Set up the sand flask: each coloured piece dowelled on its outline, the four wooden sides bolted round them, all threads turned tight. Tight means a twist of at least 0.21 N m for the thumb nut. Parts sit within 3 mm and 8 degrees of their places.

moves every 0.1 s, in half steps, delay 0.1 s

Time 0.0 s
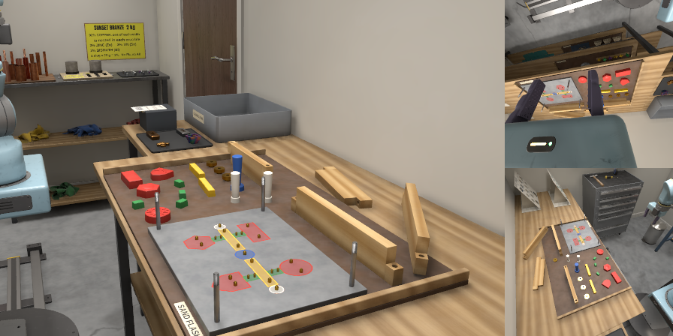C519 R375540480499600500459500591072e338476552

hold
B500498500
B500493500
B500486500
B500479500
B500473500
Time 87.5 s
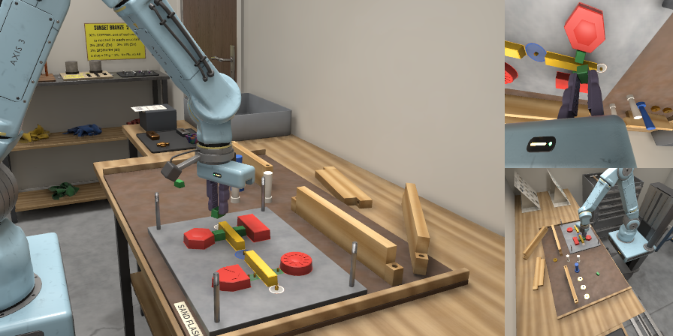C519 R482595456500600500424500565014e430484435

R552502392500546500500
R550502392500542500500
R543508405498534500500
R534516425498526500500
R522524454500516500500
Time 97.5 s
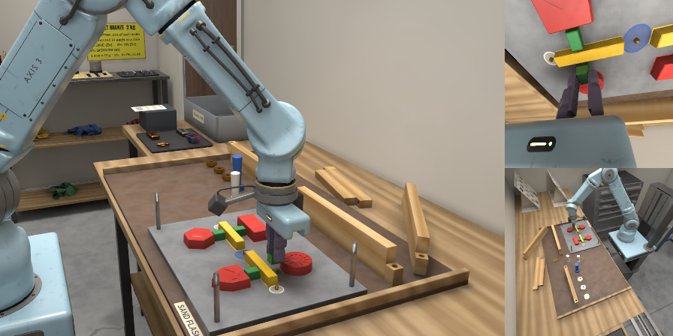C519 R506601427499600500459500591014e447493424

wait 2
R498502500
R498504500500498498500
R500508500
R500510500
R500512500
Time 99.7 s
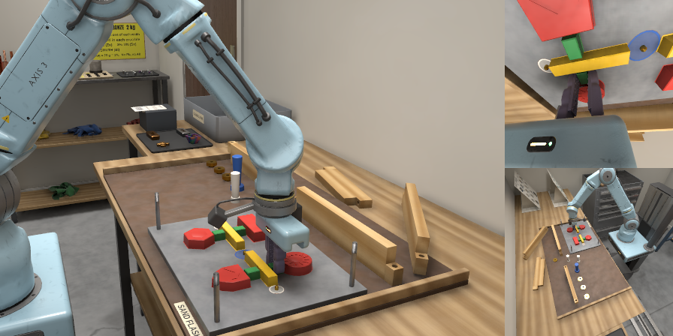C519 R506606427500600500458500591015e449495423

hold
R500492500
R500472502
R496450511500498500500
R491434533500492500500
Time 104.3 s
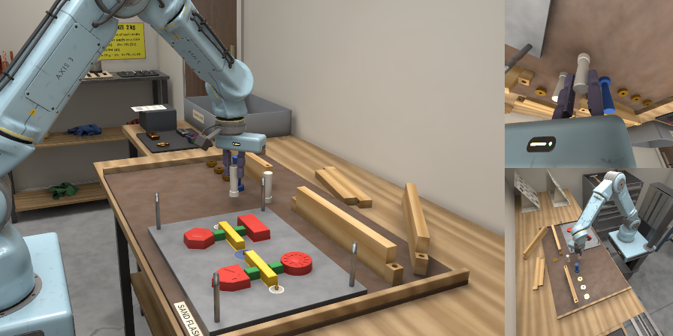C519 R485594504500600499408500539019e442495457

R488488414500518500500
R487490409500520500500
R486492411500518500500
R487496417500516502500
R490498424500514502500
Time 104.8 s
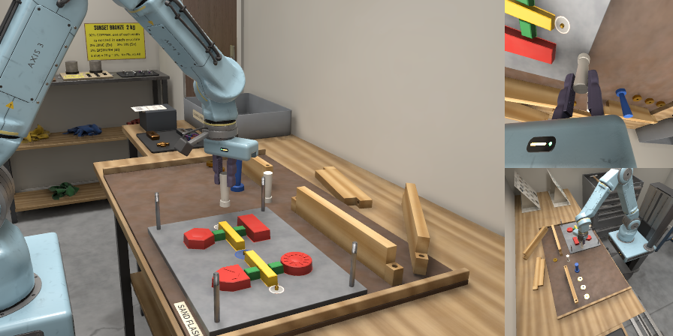C519 R481591481500600500416500554019e433486444

R493502445
R495506464500502500500
R497506483
hold
hold
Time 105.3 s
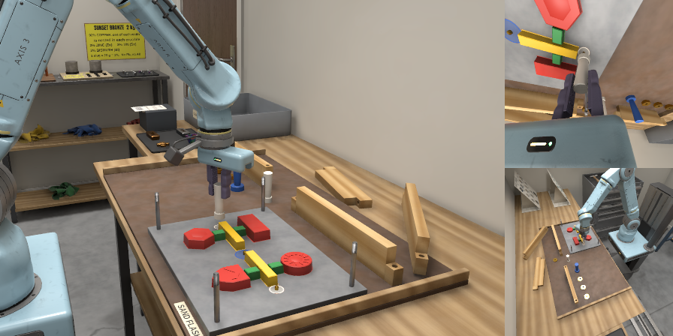C519 R480591470499600500419499558019e429484439

R500502500
hold
R502504498498500500500
R502508498
R500510500
R498512500
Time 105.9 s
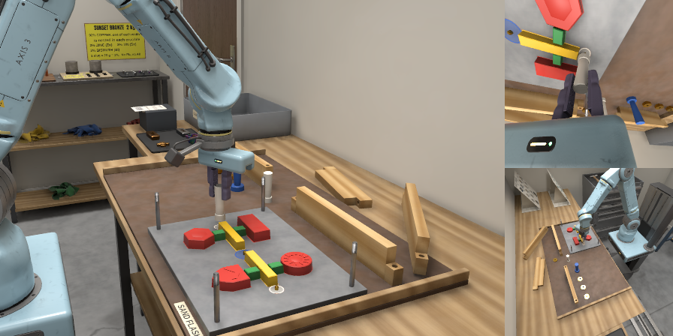C519 R480592470500600499419500558019e430484439

R500512500
R502510500
R500510500
R500510500
R500510500
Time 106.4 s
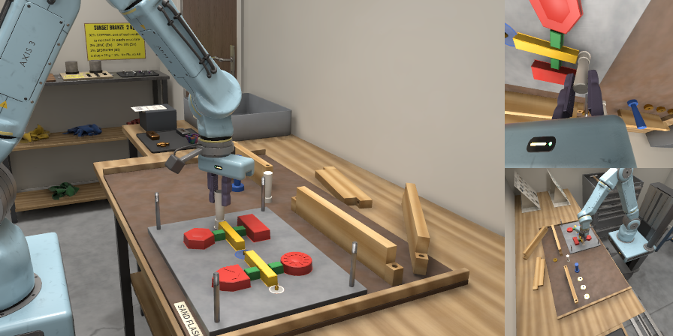C519 R480595470500600499419500558019e432485440

R500506500
hold
hold
R500500500500500500500
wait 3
R500500500500500500510
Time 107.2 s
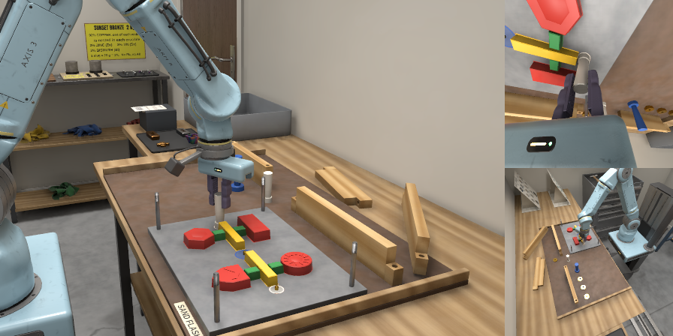C519 R480596470500600499419500558019e432485440

R500500500500500500505
hold
hold
R500492500
R498474500
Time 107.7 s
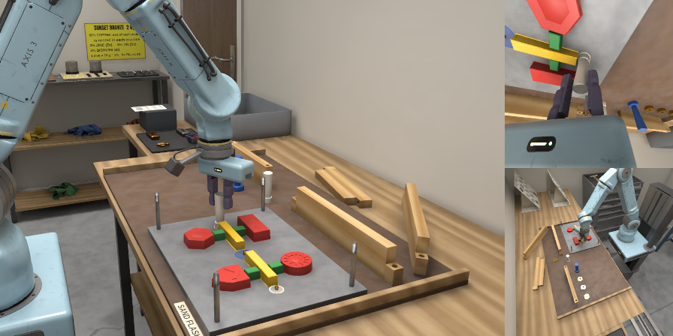C519 R480596470500600499419500558024e432485440

R501456506
R508444518
R521450537500496502500
R536472561500490500500
R547494579500486500504
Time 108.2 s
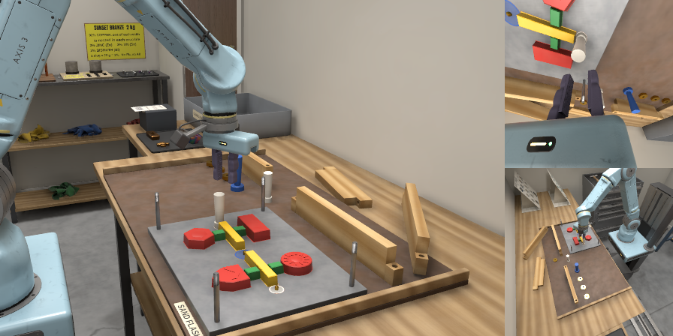C519 R483584476500600499418500557024e428483440

R549500588502482500500
R551500588502482500500
R551502588500482500500
R548508584500484500500
R547516579500486500500
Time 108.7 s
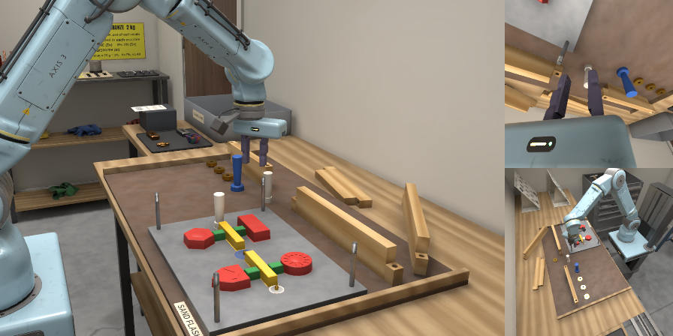C519 R497584499500600499409500542028e441493451

R538524563500490500500
R522532539500494500500
R509530516502498498500
R503516505
R500504500
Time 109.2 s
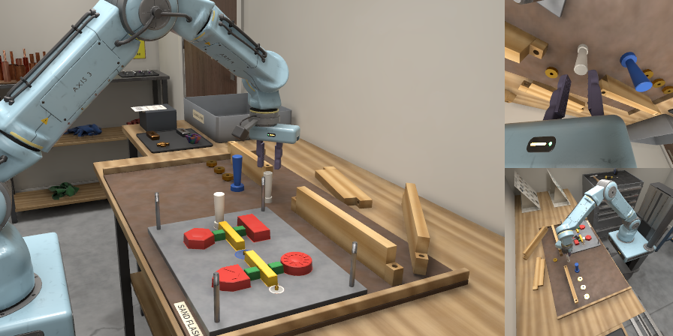C519 R504591511500600500407500536028e451504460

R500500500500500500500
R500500500
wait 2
R500516498
R498532498
R498538498
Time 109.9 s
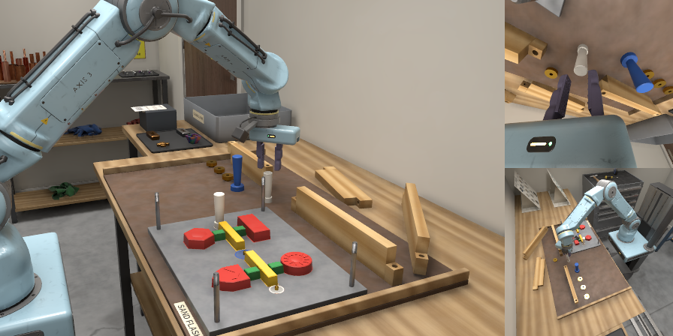C519 R504592511500600500407500536028e451504460

R500530500
R502520498
R504512499
hold
hold
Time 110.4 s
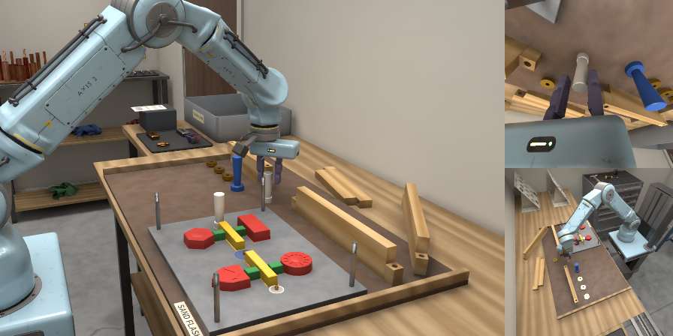C519 R504600511500600500407500536028e454507462

R500500498500500500472
hold
R500500500
hold
hold
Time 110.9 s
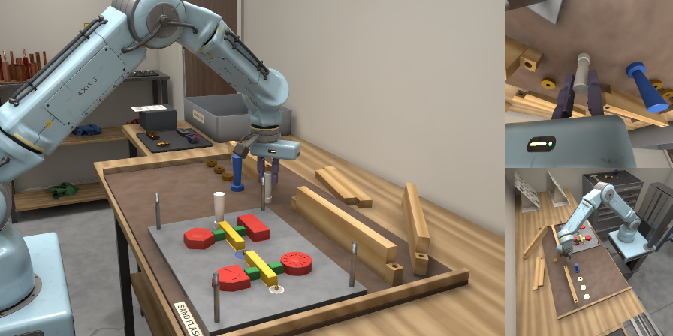C519 R504600511500600500407500536019e454507461

hold
R499480494
R499456487500502500500
R499430475500508500500
R501414465500512500500
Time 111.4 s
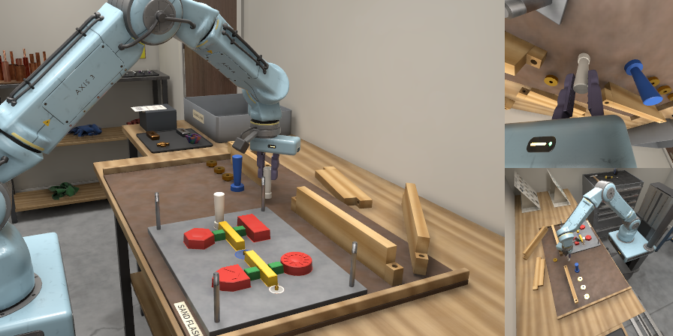C519 R504595509500600500407500537019e452504460

R501400449500516500500
R502398435500520500500
R502420415500522500500
R502442394500524502500
R503472382500526502500
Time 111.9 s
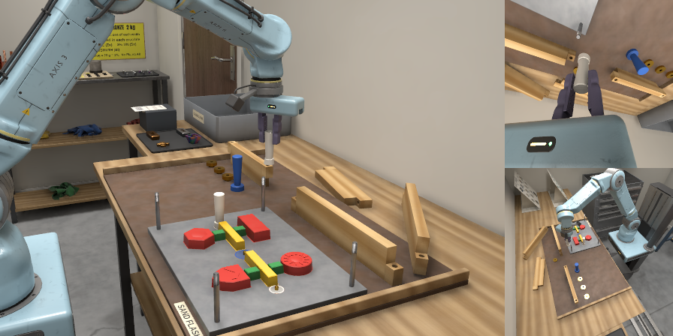C519 R505570493500600500414500552019e441492449

R504492376498528500500
R502500374498528500500
R504500376500526500500
R504500374500526500500
R502502376500526500500
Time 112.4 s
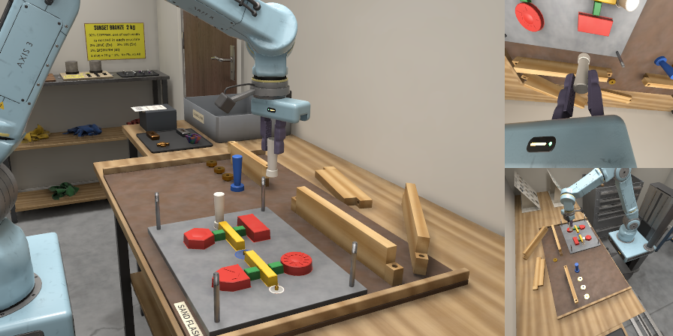C519 R505567459500600500430500572019e433485435

R502508376500526500500
R503518380500524500500
R504546393498524500500
R503572411498522502500
R503584437500516502500
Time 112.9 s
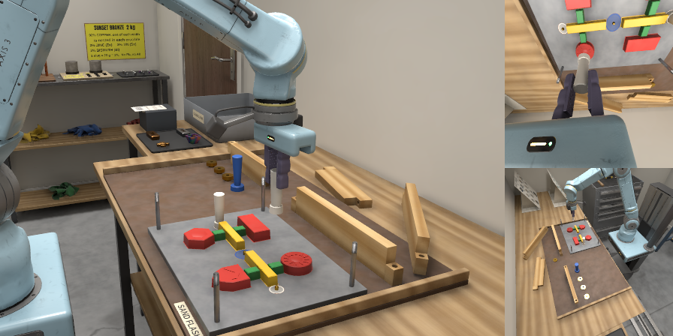C519 R505572426500600500450500587019e432484425

R501580457500512500500
R501560476498508498500
R501540486
R499520494500502500500
hold
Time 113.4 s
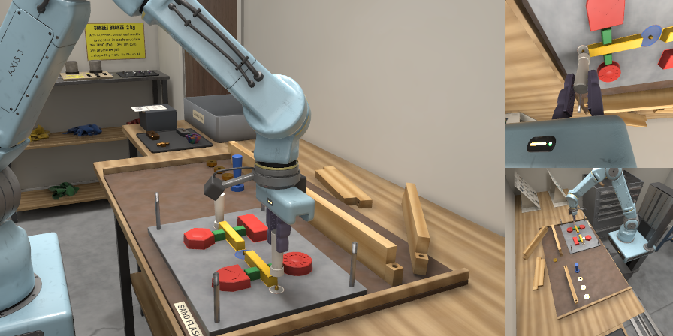C519 R506590415500600499459500591019e440489421

hold
hold
R502500500
hold
hold
R500502500
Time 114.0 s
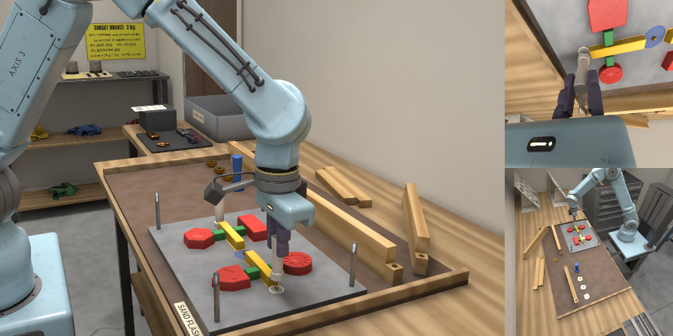C519 R506591415499600500459500591019e441490421

R500506498
R500508498
R500510500
R500512500
R500512500
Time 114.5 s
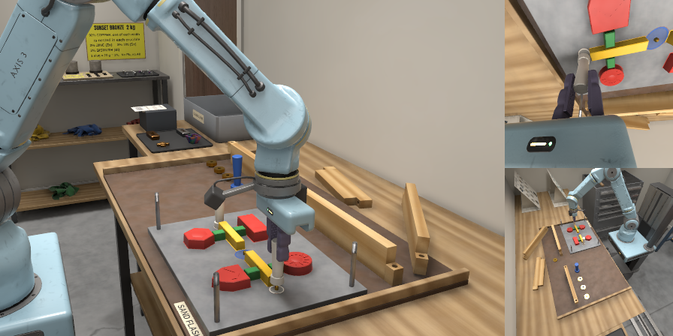C519 R506593415500600500459500591019e442490420

R500510500
R500510500e504504491
R500510500
R500510500
R500506500
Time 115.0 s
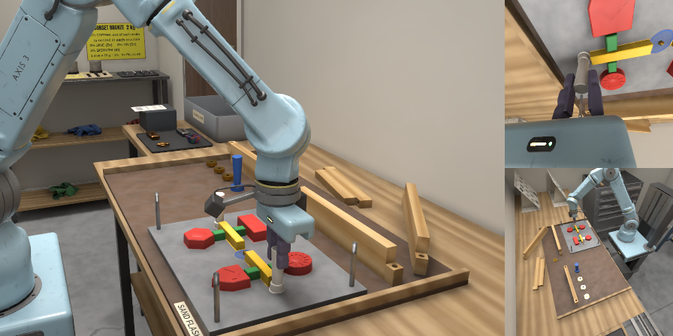C519 R506596415499600500459500591019e443491419

R500504500
hold
hold
R500500500
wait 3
R500500500500500500510
R500500500500500500505
hold
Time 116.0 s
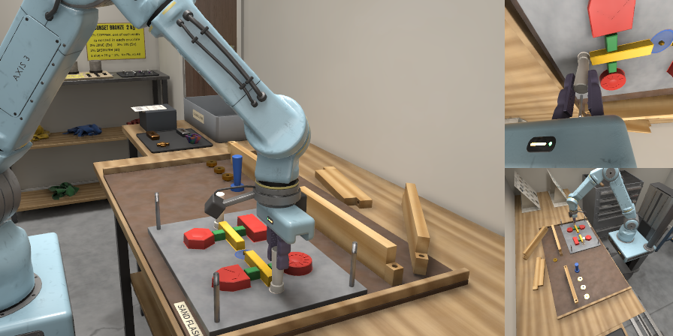C519 R506596415500600500459500591020e444492419

hold
R500492500
R500472502
R496448509500498500500
R494430527500496500500
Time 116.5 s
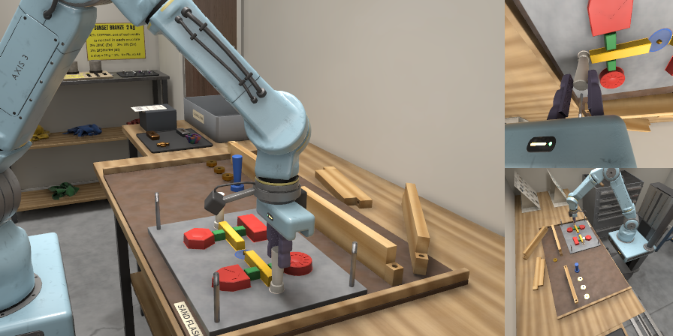C519 R506594415499600500459500591024e442491419

R490432555500492500500
R482456592500486500500
R479484616500480500508
R477496628500476500500
R477500626500474500500
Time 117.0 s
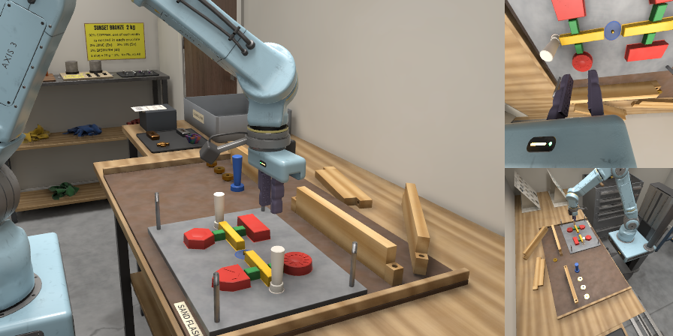C519 R502580434500600500450500586028e433485427

R477500626500474500500
R478502624500474502500
R478500624502472500500
R477500626502470500500
R475500628500470500500
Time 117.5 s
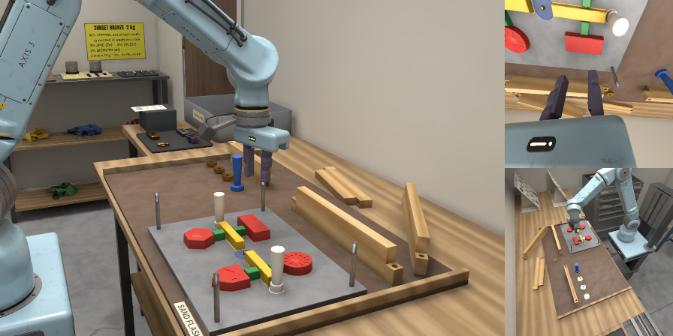C519 R496580469500600499430500571032e433486439

R477500628500472500500
R477500628500472500500
R477502626500474500500
R477502626502476500500
R479504620502478500500
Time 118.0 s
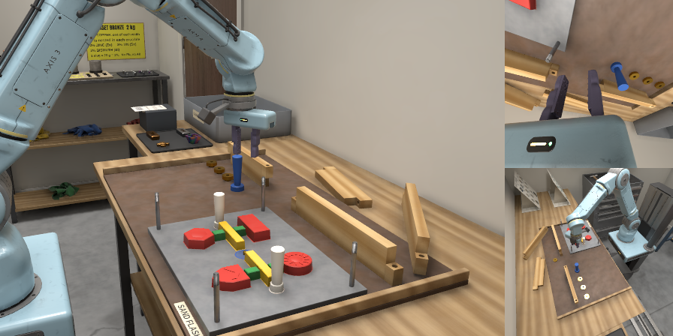C519 R490580504500600499413500549032e438491454

R482514605500484500500
R484524583500488500500
R492532549500492500500
R498530520
R501518506
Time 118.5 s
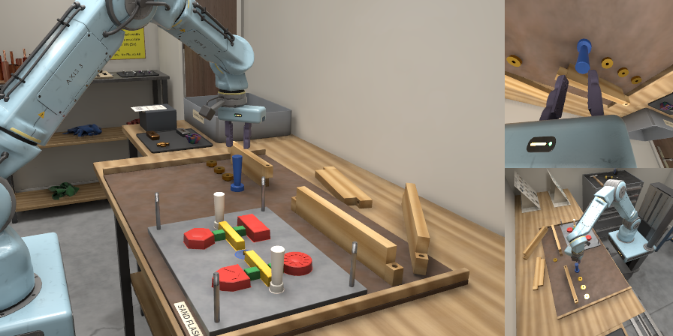C519 R486585529500600499407500536032e442501469

R500506502
hold
hold
hold
R500516498502500500500
R499530496
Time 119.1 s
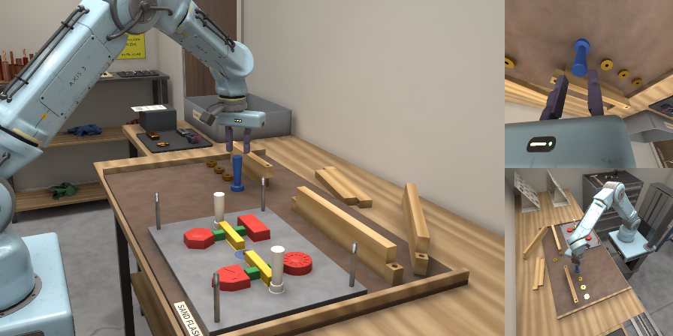C519 R486588530500600499407500536032e443502470

R500536498
R500532500
R502522500
R502510498
R502504498
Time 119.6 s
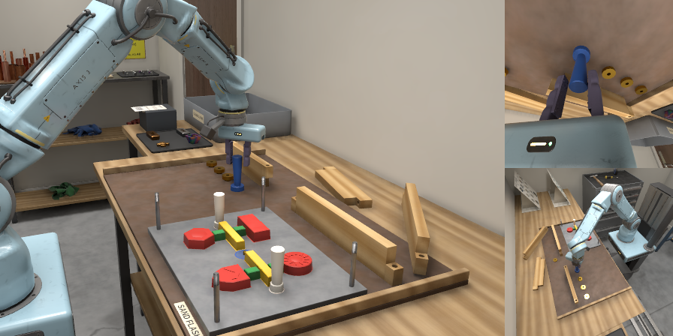C519 R486596530499600500407499536032e445504471

hold
hold
R502500500500500498483
hold
hold
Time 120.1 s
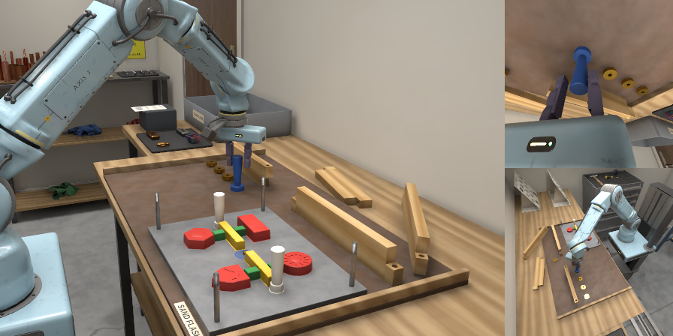C519 R486596530500600500407500536032e445504471

hold
hold
hold
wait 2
R500480492
R500462482500502500500
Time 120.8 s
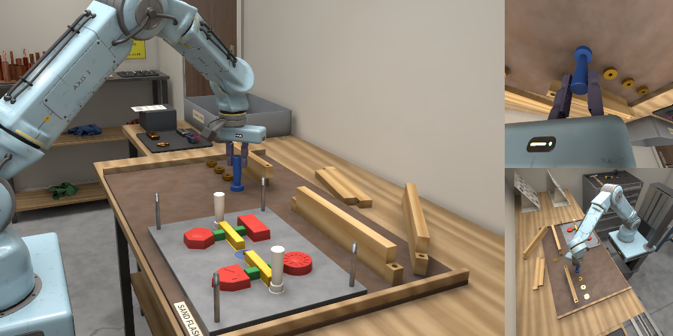C519 R486596530500600500407500536023e445504471

R502446460500510500500
R507444440500516502500
R507454420500520502500
R507472408500524500500
R509486400500526500500
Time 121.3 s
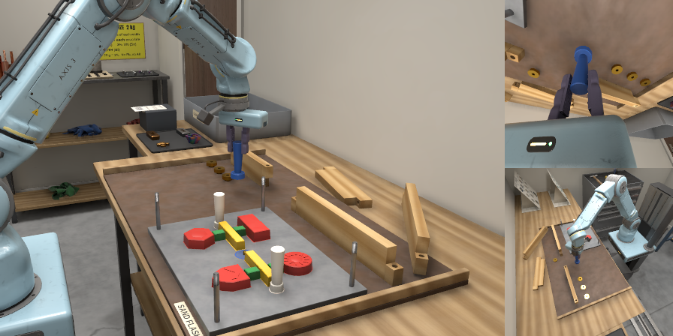C519 R487584517500600500411500546023e439495461

R509496402500526500500
R509500400498528502500
R509500398498530502500
R509500400500530500500
R509500398500530500500
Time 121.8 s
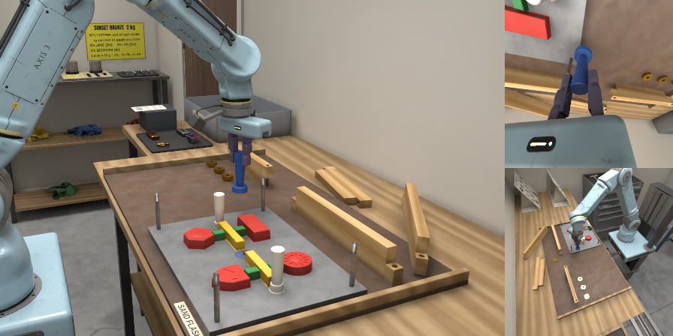C519 R489582489499600500426500567023e433487448

R509500398500530500500
R509500402500528500500
R509500400498526500500
R509502402498522500500
R509508408500520500500
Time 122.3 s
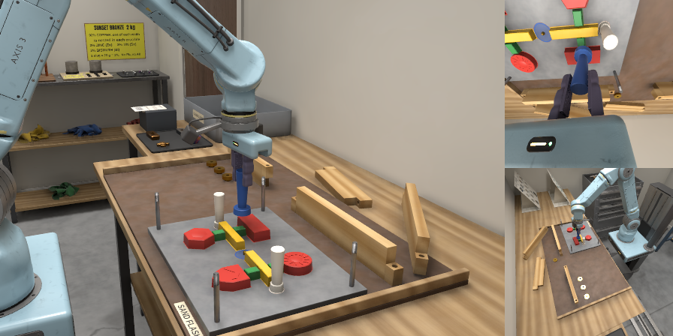C519 R492582461500600500447500585023e429483437

R507514420500518500500
R505524448e513504478
R503526476500504500500
R502518492
hold
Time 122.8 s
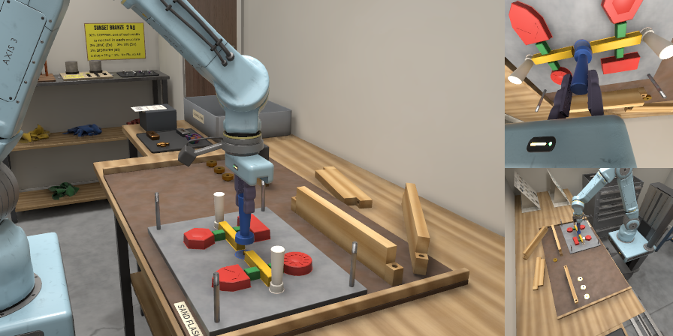C519 R493587443500600500459500591023e431484431

hold
hold
R500500500
R500502498498500500500
R500506498
R500510500
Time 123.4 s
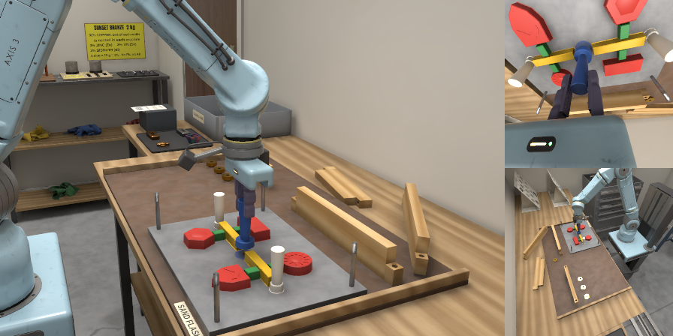C519 R493588443500600500459500591023e431484431

R500510500
R500510500
R500510500
R500510500
R500510500
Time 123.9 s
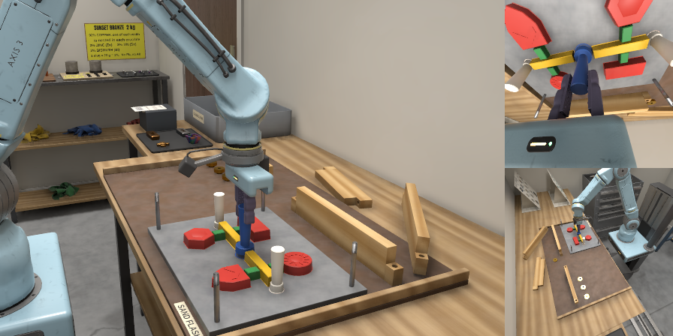C519 R493591443500600499459500591023e433485431

R500510500
R500510500
hold
hold
R500500500
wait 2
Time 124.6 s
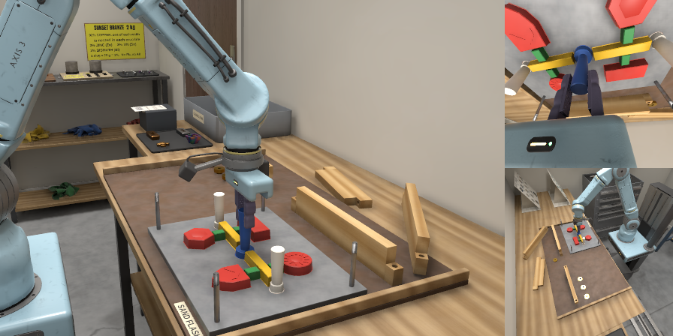C519 R493592443500600499459501591023e434485432

hold
R500500500500500500510
R500500500500500500505
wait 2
R500494500
R500476502
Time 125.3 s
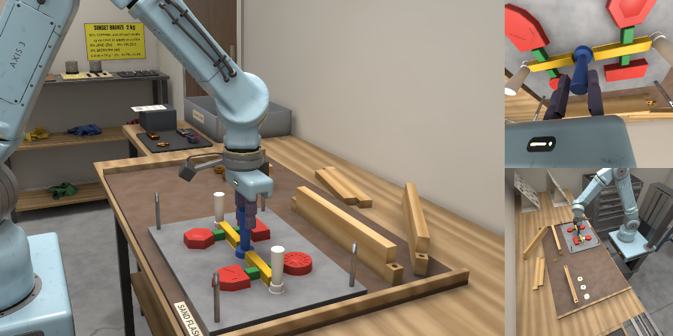C519 R493592443500600499459501591028e434485431

R505460505500504500500
R522452511500512500500
R545460518500524500500
R564480526500544500500
R571500529502558500500
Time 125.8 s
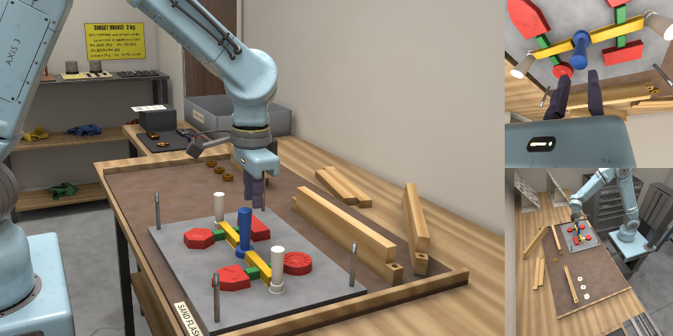C519 R498583445500600499468501595028e432484433

R570508527502564500500
R564508524500566500500
R561508523500564500500
R560508525500566500500
R559508523500566500500
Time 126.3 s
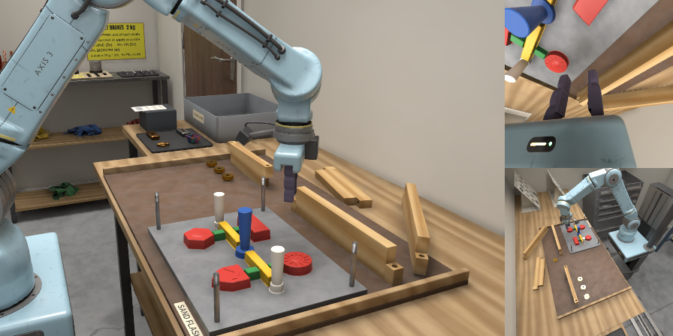C519 R516584452500600500526500596028e445493440

R561508523500566500500
R561510523500564500500
R564514526500562500500
R564522526500560500500
R557530522500550498500
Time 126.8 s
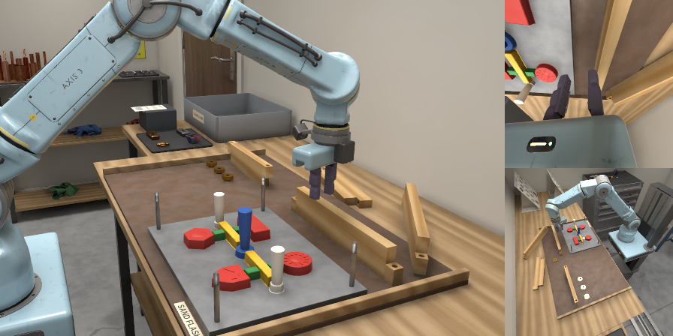C519 R533587459499600499578501563028e458506450

R536534514500530498500
R515530505500512500500
R506516501500504500500
R502504500
hold
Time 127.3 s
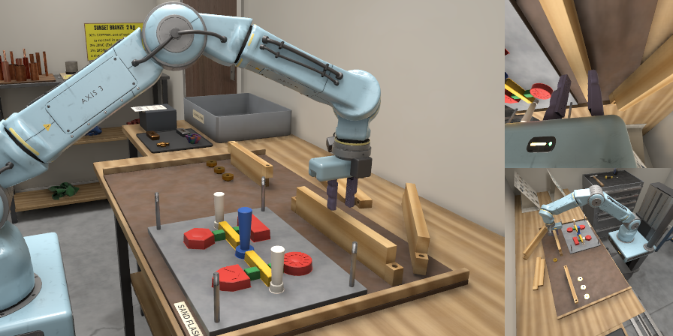C519 R542594462499600499591501541028e465516454

hold
hold
R498514498500500498500
R497530495
R499538496
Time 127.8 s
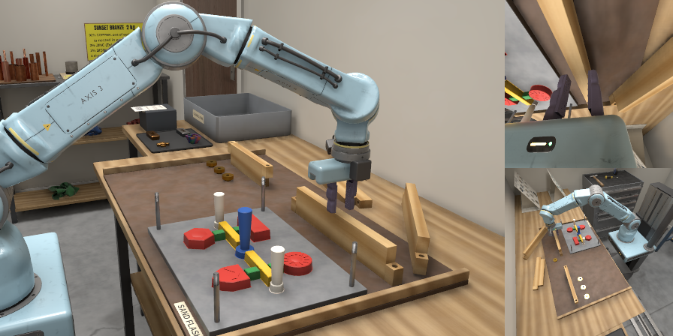C519 R542596462500600500591500541028e465516454

R500540498
R500538500
R498532500
R498520500
R497510497
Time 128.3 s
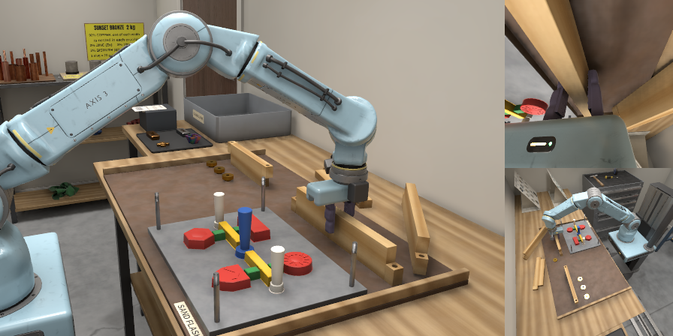C519 R541606461500600500591500541028e467519454

hold
hold
hold
R500500500500500500472
hold
hold
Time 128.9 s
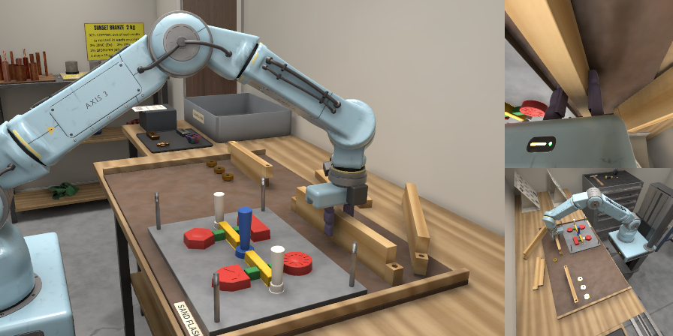C519 R541606461500600500591500541028e467519454

hold
hold
hold
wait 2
R500496500
R500484500e501482496
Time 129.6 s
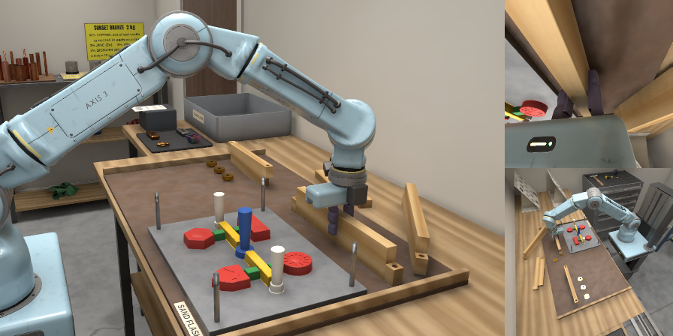C519 R541606461500600500591500541019e467519454

R500464500e501464496
R500452500e498454500
R500448500e498454500
R500450500e498456500
R500460500e500460500
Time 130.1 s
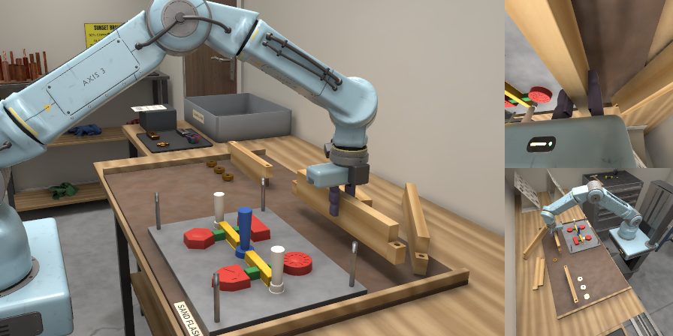C519 R541595461500600500591500541019e467510454

R500476500e504468501
hold
hold
hold
hold
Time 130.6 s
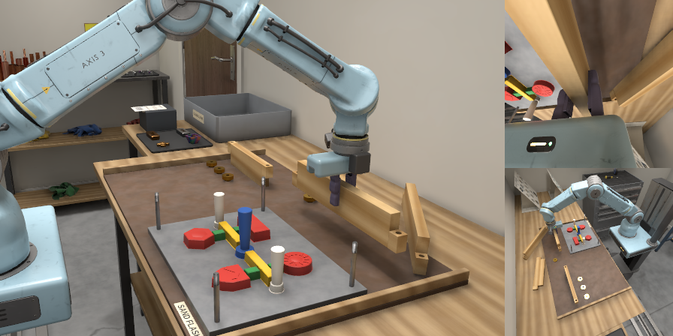C519 R541592461500600500591500541019e468504454

hold
R492480498
R481460492
R463444484
R444444476
